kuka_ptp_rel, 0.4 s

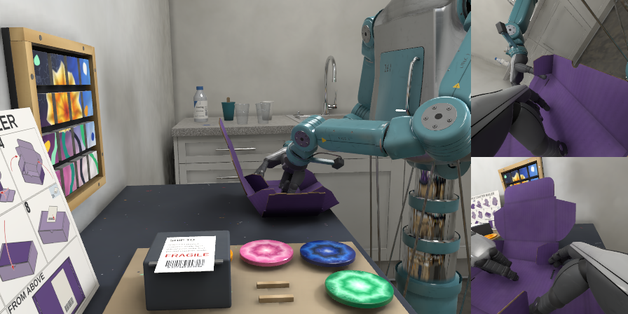R joints -7 24 -15 104 49 -32 26, 407 -135 29, 10 74 -67, 99 -12 1, 86, tips 15 -1 126, 21 100 126, 4 101 125. L joints 36 19 -60 88 55 -53 -55, 419 -10 17, 29 -4 -96, 13 99 -1, 45, tips 12 -7 124, 14 -90 125, 7 -44 72. Torso joints 374. Base. Camera 690 958 322, -14 -97 -18, -99 15 -2

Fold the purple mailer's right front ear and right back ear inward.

R: PTP_REL {A1 1.09, A2 6.86, A3 1.12, A4 -2.57, A5 22.70, A6 2.36, A7 -8.49}
R: GRIP(96.0)
R: SET_thumb({thumb_x 1.2, thumb_y -5.4, thumb_z -1.4})
R: SET_index({index_x 0.1, index_y 1.0, index_z -0.1})
L: PTP_REL {A1 -0.01, A2 -0.08, A3 -0.02, A4 -0.26, A5 0.10, A6 0.11, A7 -0.18}
L: GRIP(49.1)
